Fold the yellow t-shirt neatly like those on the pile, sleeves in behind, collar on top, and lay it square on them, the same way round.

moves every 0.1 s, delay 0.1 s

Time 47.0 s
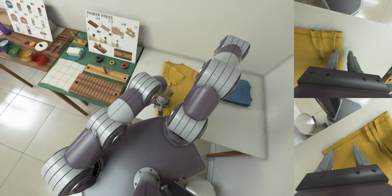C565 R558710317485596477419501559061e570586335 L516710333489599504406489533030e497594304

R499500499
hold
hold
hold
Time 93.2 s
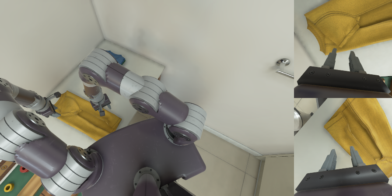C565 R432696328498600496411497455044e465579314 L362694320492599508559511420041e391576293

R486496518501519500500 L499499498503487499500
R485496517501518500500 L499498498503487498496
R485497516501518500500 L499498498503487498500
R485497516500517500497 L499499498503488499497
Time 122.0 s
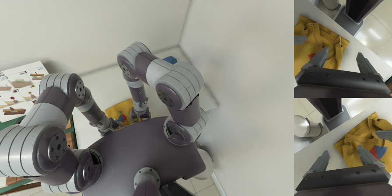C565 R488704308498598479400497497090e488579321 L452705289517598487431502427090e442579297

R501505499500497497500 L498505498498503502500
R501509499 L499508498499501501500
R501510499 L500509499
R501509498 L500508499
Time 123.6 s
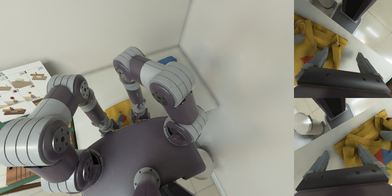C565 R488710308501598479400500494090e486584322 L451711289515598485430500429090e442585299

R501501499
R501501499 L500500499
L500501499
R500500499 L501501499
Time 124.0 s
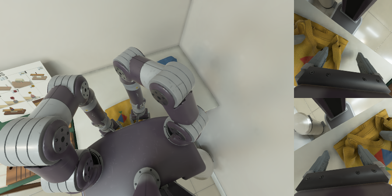C565 R488710308501598479400500494090e486585322 L451711289515598485430500429090e442585299

R500501499
R501501499 L500500499
R502500500 L498501498
R503500500 L498501497
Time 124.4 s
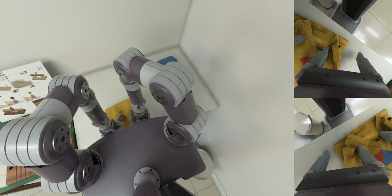C565 R488711308501598479400500494090e486585322 L451712288515598485430500429090e442586298

R504501500 L497500497
R505501501 L497500497
R505500501 L497501498
R504500501 L497501498
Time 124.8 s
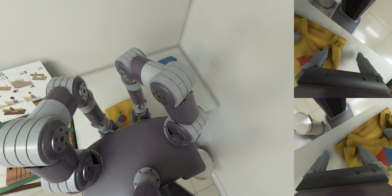C565 R490711309501598479400500494090e488586322 L449712287515598485430500429090e441586298

R503501501 L497500497
R503500500 L498500498
hold
hold
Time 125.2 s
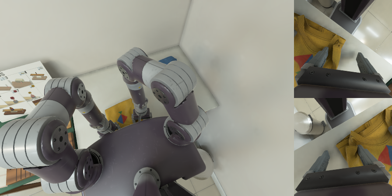C565 R491711309501598479400500494090e489586323 L448712287515598485430500429090e440586297

R500500500
hold
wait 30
L500500499
L500501499
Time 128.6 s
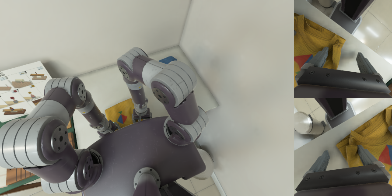C565 R491712309501598479400500494090e488586323 L448712287515598485430500429090e440586297

hold
L501501499
L501501499
L501501499
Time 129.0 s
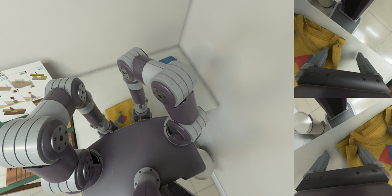C565 R491712309501598479400500494090e488586323 L448713287515598485430500429090e440587297

L500501499
hold
hold
L501501498
hold
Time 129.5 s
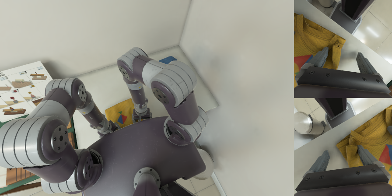C565 R491712309501598479400500494090e488586323 L448713287515598486430500429090e440587297

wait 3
L500501498
hold
hold
R502500499
R503500500
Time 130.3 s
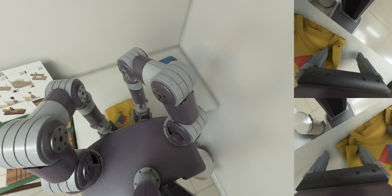C565 R491712309501598479400500494090e489586323 L448714287515598486430501429090e439587297

R504500501 L501501498
R505500501
R505500501
R506500502 L500501498
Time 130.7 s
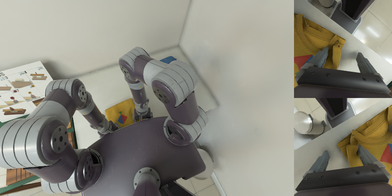C565 R492712310501598479400500494090e490586324 L449714287515598486430501429090e440587297

R507500503
R508501503
R508501502
R508500502
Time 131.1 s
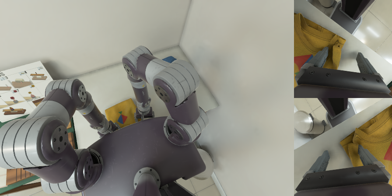C565 R495712311501598479400500494090e493587326 L448714287515598486430501429090e440588297

R508499503
R508500503
R507500503 L500502498
R507500503
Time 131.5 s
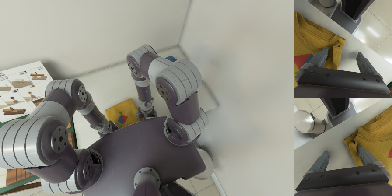C565 R498712313501598479400500494090e497587328 L448714287515598486430501429090e439588297

R507500502 L500501498
R506500502
R504500501
R503500501
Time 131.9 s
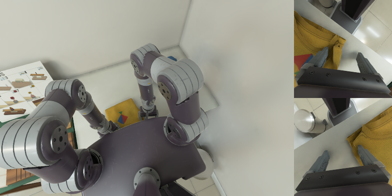C565 R501712314501598479400500494090e499587329 L448714287515598486430501429090e439588296

R502499500
hold
hold
hold
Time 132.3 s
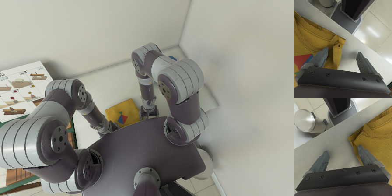C565 R502712314501598479400500494090e499587329 L448714287515598486430501429090e439588296

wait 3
R501501499
hold
R500501499
R500501499
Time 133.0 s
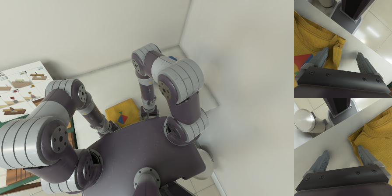C565 R501713314501598479400500494090e499587329 L448714287515598486430501429090e439588296

R501501499
R501501499
hold
hold
R501501499
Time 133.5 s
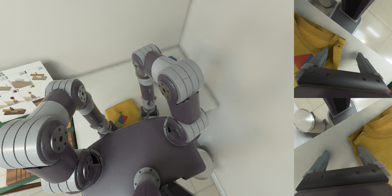C565 R502713314501598479400499494090e499588329 L448714287515598486430501429090e439588297

hold
hold
R500501499
hold
hold
R501501499
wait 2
L500499499500500500500
R501502498
R501501498 L500500498499500501500
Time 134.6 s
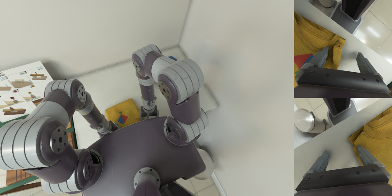C565 R501713314500598479400499494090e500588329 L448713287516598487430502429090e439587296

L500499498
L500498498
L498499497
R501502499 L496500496
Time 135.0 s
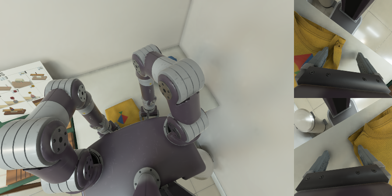C565 R501713314500598479400499494090e500588329 L448713287515598486430500429090e439587296

L494500496
R501501499 L492500495
L491501495
L492501495
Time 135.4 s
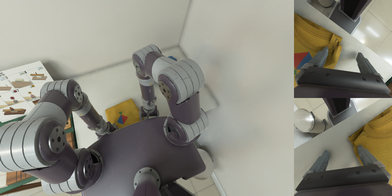C565 R501713314500598479400499494090e500588329 L445713285515598486430501429090e436587295

L493500495
L493500496
L493501496
L493501496
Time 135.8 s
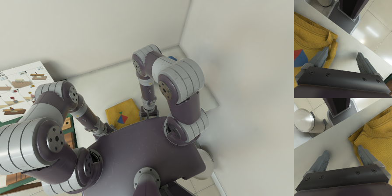C565 R502713314500598479400499494090e500588329 L442714283515598486430501429090e433588294

L493500496
L494500496
L495500496
L496500497
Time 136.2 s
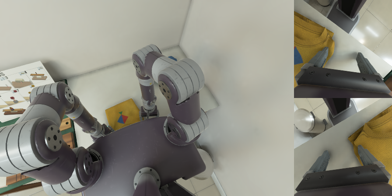C565 R502713314500598479400499494090e500588329 L439714282515598486430501429090e430588293

L497500498
L497500498
hold
hold
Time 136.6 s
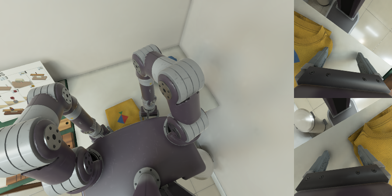C565 R502713314500598479400499494090e500588329 L438714282515598486430500429090e428588293

hold
L501499500
hold
L500497499
L500494499
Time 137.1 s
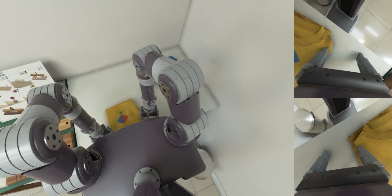C565 R502713314500598479400499494090e500588329 L438713282515598486430500429090e428587293

L500490499
L500488500
L499486500
L499486499499500500495
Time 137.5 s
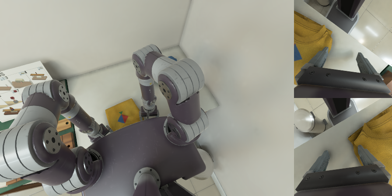C565 R502713314500598479400499494090e500588329 L438708282515598486430500429089e428582292

L498485501499501500500
L496484504499501500492
L493484510499502501500
L490485516499503501492
